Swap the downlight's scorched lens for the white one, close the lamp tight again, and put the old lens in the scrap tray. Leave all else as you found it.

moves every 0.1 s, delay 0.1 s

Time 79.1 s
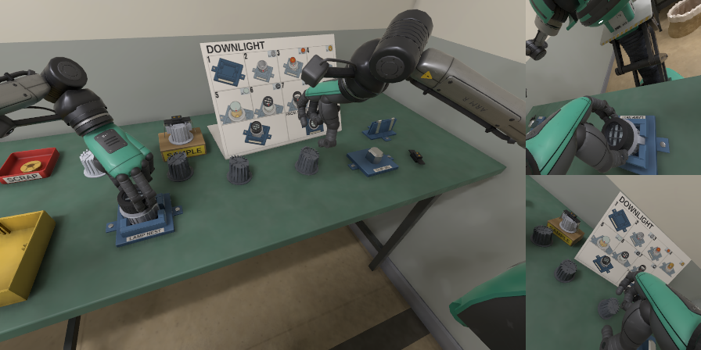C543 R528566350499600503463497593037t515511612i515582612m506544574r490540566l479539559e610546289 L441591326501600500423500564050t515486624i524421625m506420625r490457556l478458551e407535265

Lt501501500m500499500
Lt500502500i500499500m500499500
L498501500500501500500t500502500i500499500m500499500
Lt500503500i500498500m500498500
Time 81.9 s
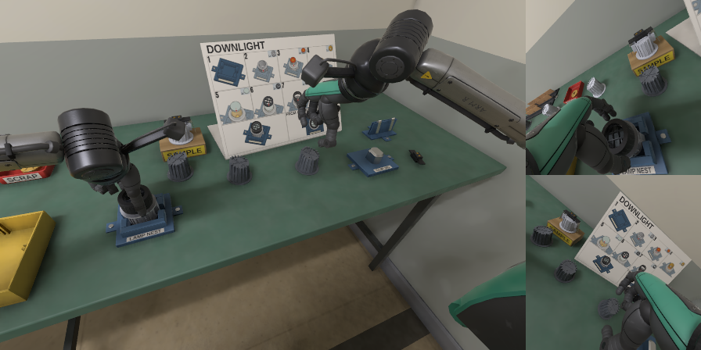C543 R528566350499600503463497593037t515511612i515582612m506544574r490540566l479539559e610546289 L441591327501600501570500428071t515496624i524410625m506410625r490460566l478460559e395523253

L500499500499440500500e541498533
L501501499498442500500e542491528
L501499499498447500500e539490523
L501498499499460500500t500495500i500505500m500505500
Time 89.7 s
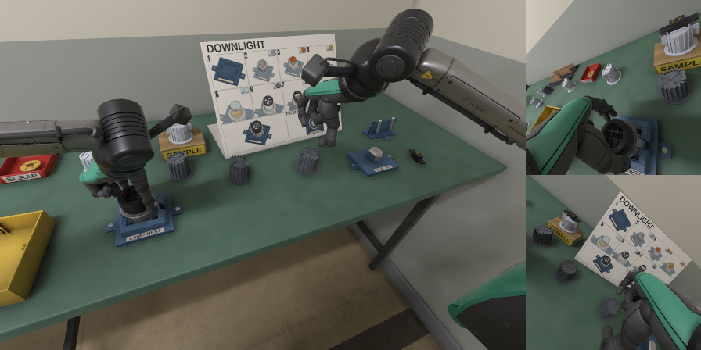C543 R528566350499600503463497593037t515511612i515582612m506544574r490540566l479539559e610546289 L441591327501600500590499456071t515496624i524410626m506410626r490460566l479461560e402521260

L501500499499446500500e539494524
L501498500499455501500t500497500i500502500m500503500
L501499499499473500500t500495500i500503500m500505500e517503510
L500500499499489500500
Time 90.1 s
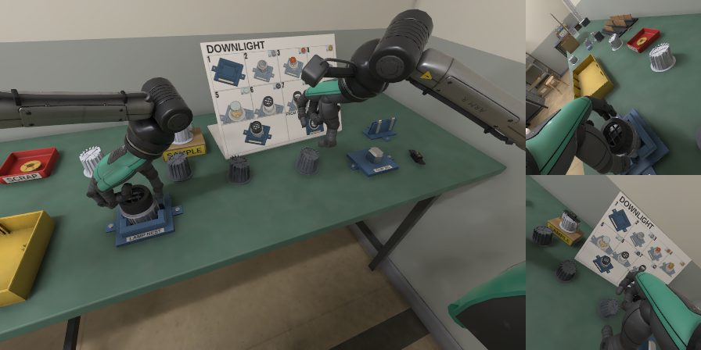C543 R528566350499600503463497593037t515511612i515582612m506544574r490540566l479539559e610546289 L441591327500600500596500529070t515496624i524411626m506411626r490460566l479461560e416521269

L499500500500498500500t500496500i500503500m500505500
Lt500496500i500503500m500505500
L500500500t500496500i500503500m500505500
Lt500496500i500504500m500505500
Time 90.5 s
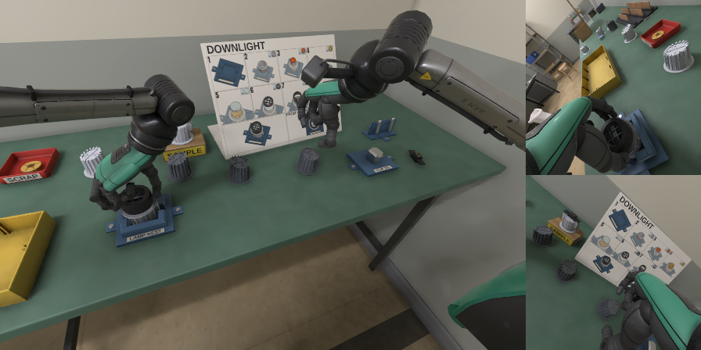C543 R528566350499600502463497593037t515511612i515582612m506544574r490540566l479539559e610546289 L441592327500600500592500538060t515491624i524414626m506417626r490460566l479461560e418522270

Lt500496500i500504500m500500499
Lt500501500i500504500
Li500504500
L500500500500508500500i500505500
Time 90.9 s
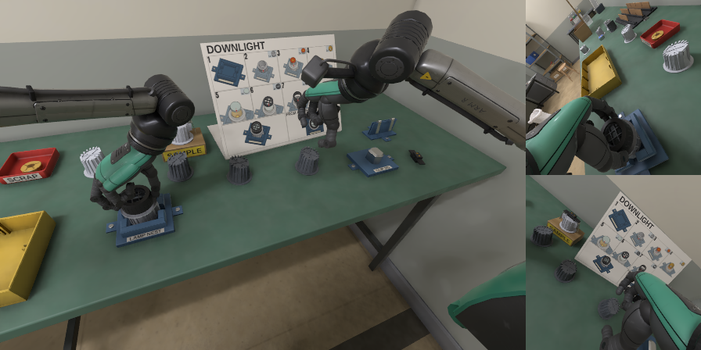C543 R528566350499600502463497593037t515511612i515582612m506544574r490540566l479539559e610546289 L441592327500600500592500538055t515488625i524419626m506418625r490460566l479461560e418522270

L500500500500522500500i500501500
L500500500500537500500t500487499i499505499m500506500r500500499l500500499e484485488
L500500500501549500500t501473496i499511498m500512498r500500497l500500497
L500500499501555500500t502465492i499516497m500515496
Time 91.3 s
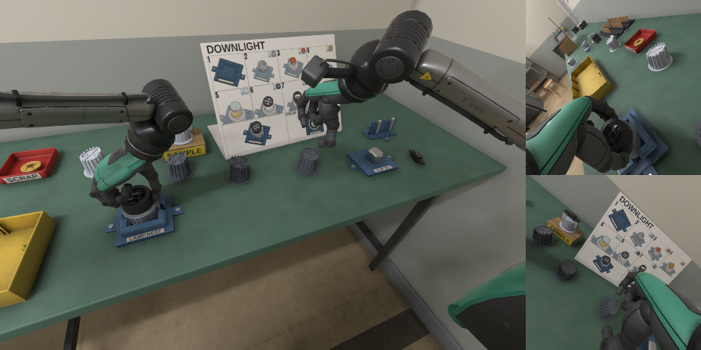C543 R528566350499600502463498593037t515511612i515582612m506544574r490540566l479539559e610546289 L441592327500600500599500512054t516489625i524421626m506419625r490460566l479461559e414519268

L500500499500558500500m500515496r500500497e466487471
L500500499500558500500t501466492i498518497m500518496r500500497l501499498
L499500499500558500500l501499498
L499500499500558500500r500500497l501499498e465501461
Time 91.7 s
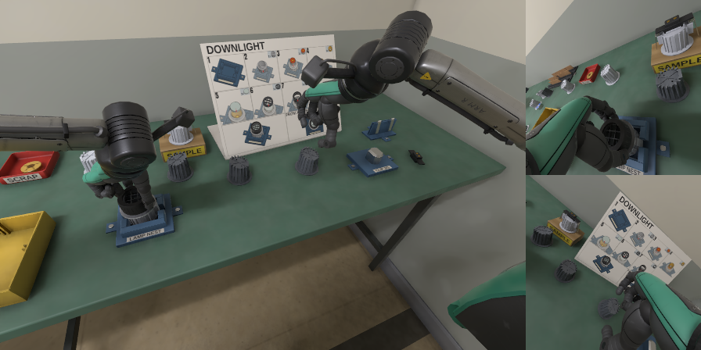C543 R528566350499600502463497593037t515511612i515582612m506544574r490540566l479539559e610546289 L442592327500600500578500438050t517486624i524423625m506420625r490460562l479460556e401514257

L498501499501558500500t500466491i498516497m500517496r500500497l500500498
L498501499501554499500e476503466
L498501500500548499500r500499497l500500498e485498475
L498501500500543499500
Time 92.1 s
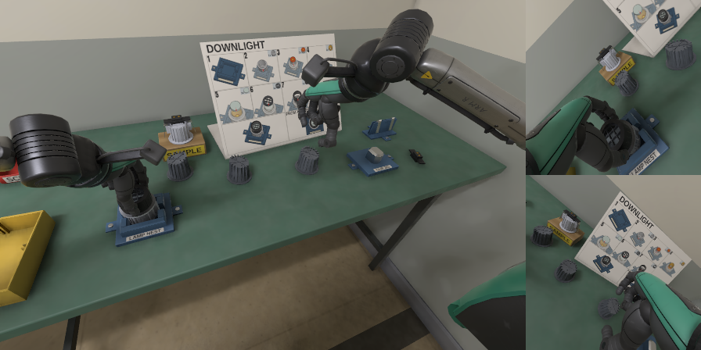C543 R528566350499600502463497593037t515511612i515582612m506544574r490540566l479539559e610546289 L442592326500600500510500400050t517486625i524423625m506420625r490460559l479460554e389515242

L498501500500540499500
L497500501500538499500r499499499l500499499e491520493
L497500501501537500500e491532497
L498500501501539499500e493545502
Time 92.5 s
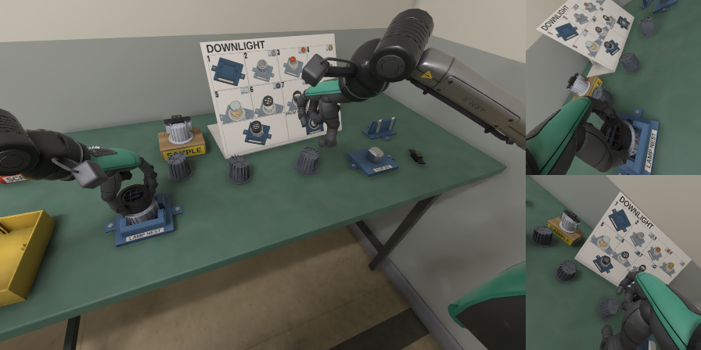C543 R528566350499600503463497593037t515511612i515582612m506544574r490540566l479539559e610546289 L442592326500600499454499411050t516486624i524423625m506420625r490459557l479459552e386517238

L498501501500543499500m500517495r500498499l500499499e499549509
L497501501499547499500
L498501501500551499500
L498501501500556499500
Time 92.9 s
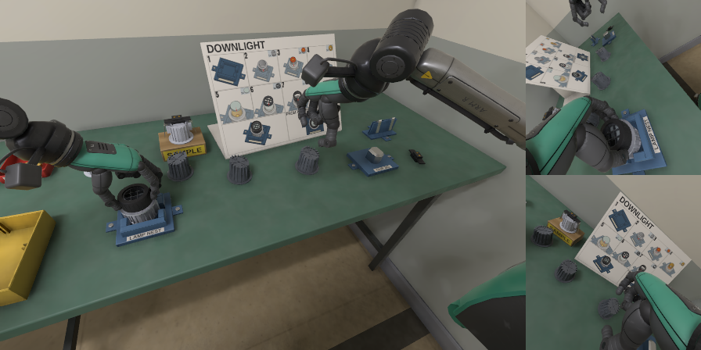C543 R528566350499600503463497593037t515511612i515582612m506544574r490540566l479539559e610546289 L442591326499600500413500451050t517486624i524423625m506420625r490457556l478458551e385534241

L498501501500558500500
L499501501500557500500
L499501501499549500500e538497538
L499500501499537500500t499467492
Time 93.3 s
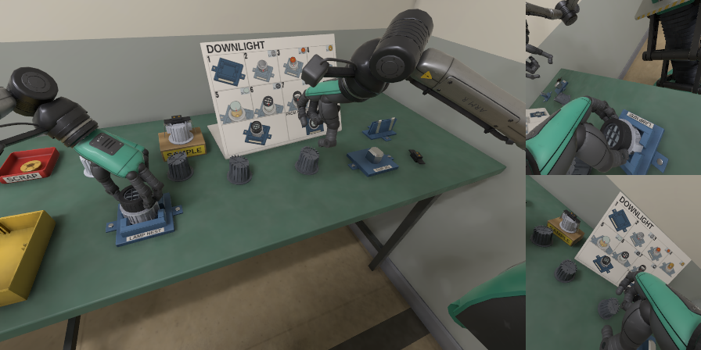C543 R528566350499600503463497593037t515511612i515582612m506544574r490540566l479539559e610546289 L441592326500600501404500527050t517486624i524422625m506420625r490457556l478458551e397539256

L499500501500521501500
hold
hold
hold
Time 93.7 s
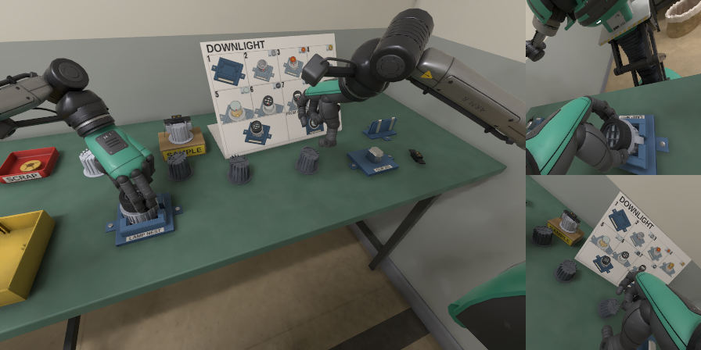C543 R528566350499600503463497593037t515511612i515582612m506544574r490540566l479539559e610546289 L441592326501600501419500558050t516486624i524422625m506420625r490457556l478458551e405538263

L500500501499501500500
L500500501499505500500
L500500501500510500500
hold
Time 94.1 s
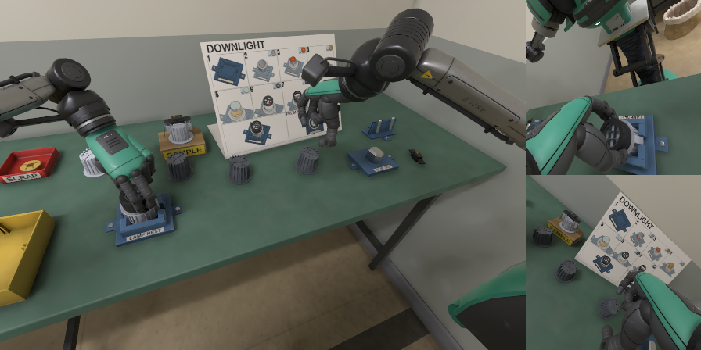C543 R528566350499600503463497593037t515511612i515582612m506544574r490540566l479539559e610546289 L441592326501600500421501561050t515486624i524423625m506420625r490457556l478458551e406538264

L500500501500503501500
hold
L500500501500500500500
hold
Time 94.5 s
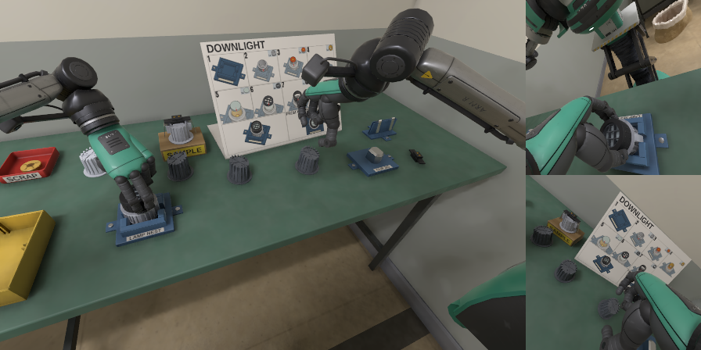C543 R528566350499600503463497593037t515511612i515582612m506544574r490540566l479539559e610546289 L441592326500600500425500566050t515486624i524423625m506420625r490457556l478458551e408538266

hold
L500500501500505500500
L500500501500510501500
L500500501500509501500
hold
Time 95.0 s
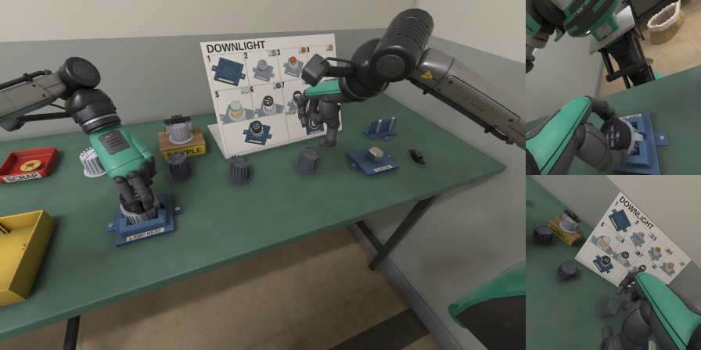C543 R528566350499600503463497593037t515511612i515582612m506544574r490540566l479539559e610546289 L441592326501600500430500571050t515486624i524423625m506420625r490457556l478458551e409538267

hold
L500500501500505500500e506496503
L500500501500510500500
L500500501500509500500
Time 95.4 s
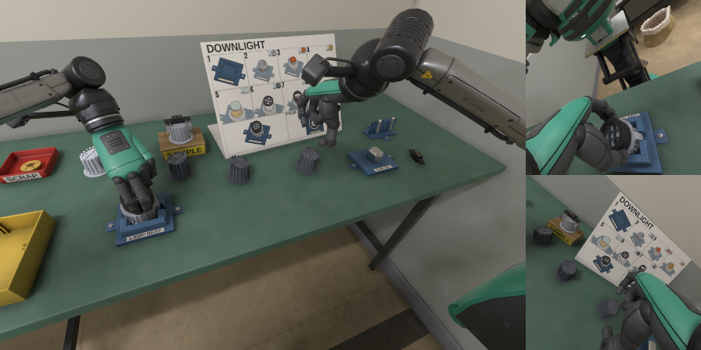C543 R528566350499600503463497593037t515511612i515582612m506544574r490540566l479539559e610546289 L441592326500600500434500576050t515486624i524423625m506420625r490457556l478458551e411537268

hold
hold
hold
L500500501500505500500
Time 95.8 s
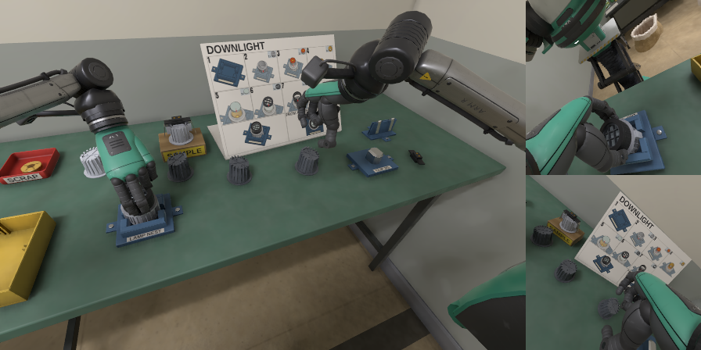C543 R528566350499600502463497593037t515511612i515582612m506544574r490540566l479539559e610546289 L441592326501600500441501581050t515486624i524423625m506420625r490457556l478458551e413537269

L500500501500510500500
L500500501500509501500
hold
hold
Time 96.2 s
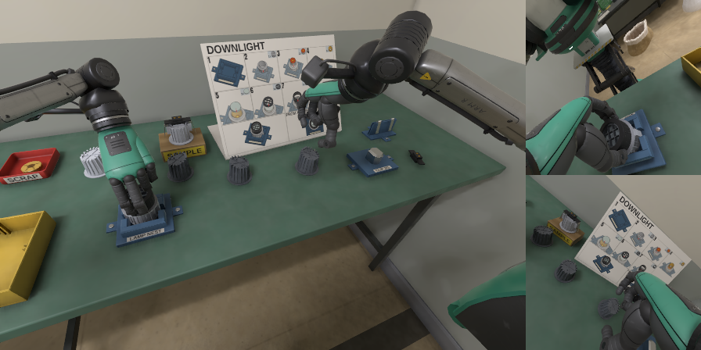C543 R528566350499600503463497593037t515511612i515582612m506544574r490540566l479539559e610546289 L441592326500600500449501586050t515486624i524422625m506419625r490457556l478458551e415537270

L500500500500505500500
L500500501500510500500
L501500501500508500500
hold
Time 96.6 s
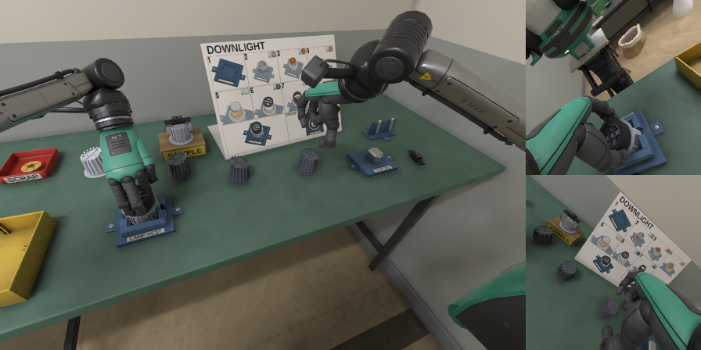C543 R528566350499600503463497593037t515511612i515582612m506544574r490540566l479539559e610546289 L441592326500600500456500590050t515486624i524423625m506419625r490457556l478458551e417537271

hold
L500500500500500500500
hold
L500500500500503500500
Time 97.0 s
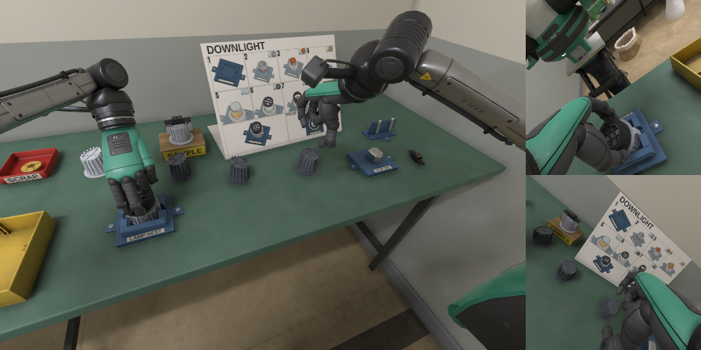C543 R528566350499600503463497593037t515511612i515582612m506544574r490540566l479539559e610546289 L441592326500600500458501591050t515486624i524423625m506419625r490457556l478458551e417537271

L500499500501509500500
L500499501501510500500
L500499500500506500500
Lt502467492m500519494
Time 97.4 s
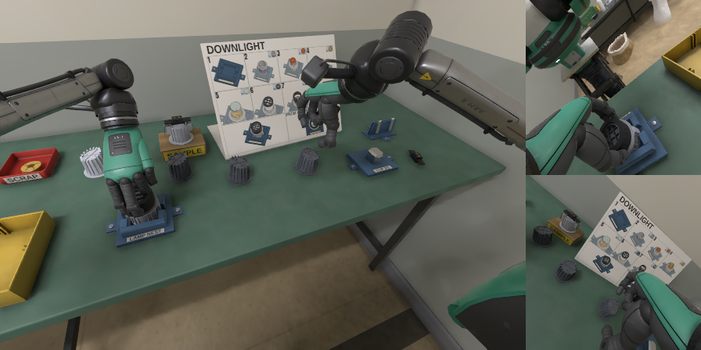C543 R528566350499600502463497593037t515511612i515582612m506544574r490540566l479539559e610546289 L441592326501600500468500595050t514486624i524423625m506419625r490457556l478458551e418537272

hold
hold
L500500500500506500500e504495502
L500500500500511500500
L500499501501509500500
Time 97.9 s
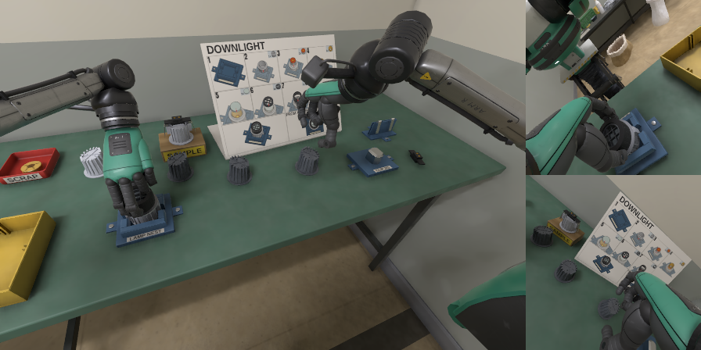C543 R528566350499600502463497593037t515511612i515582612m506544574r490540566l479539559e610546289 L441592326501600499470501596049t514486624i524423625m506420625r490457556l478458551e419536272

hold
Lt503467492
hold
hold
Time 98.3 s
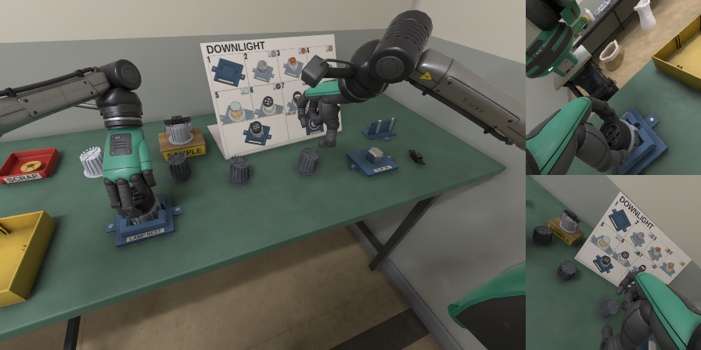C543 R528566350499600502463497593037t515511612i515582612m506544574r490540566l479539559e610546289 L441592326501600500478500598049t514486624i524423625m506420625r490457556l478458551e420535272

L500499500500506501500e504493502
L500499500500511501500
L500499500500509500500
hold
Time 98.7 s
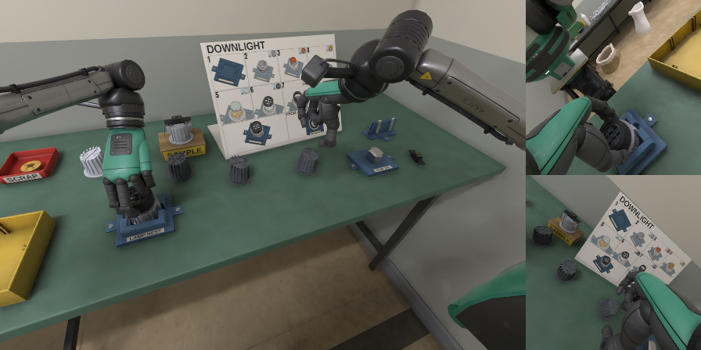C543 R528566350499600502463497593037t515511612i515582612m506544574r490540566l479539559e610546289 L441592326500600500485500599050t515486624i524423625m506420625r490457556l478458551e421533273

hold
L500499500500506500500e503494500
L501499500500511500500
L501499500500509500500
